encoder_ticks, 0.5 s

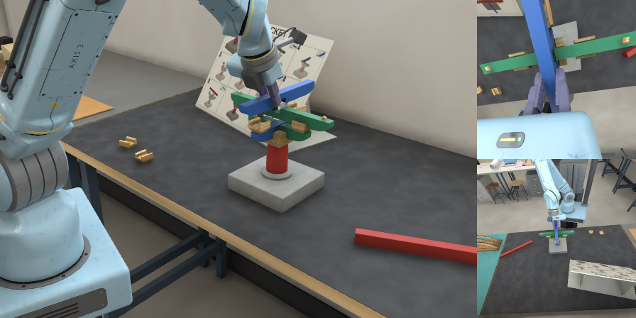R joints 65 32 81 120 140 -41 37, 525 -10 1035, 43 12 -90, 29 -96 1, 17. Torso joints 491. Base. Camera 14 -752 1352, 45 77 -45, 86 -50 0
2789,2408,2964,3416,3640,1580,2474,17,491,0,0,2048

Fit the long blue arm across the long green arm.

2778,2411,2947,3425,3619,1602,2483,10,491,0,0,2048
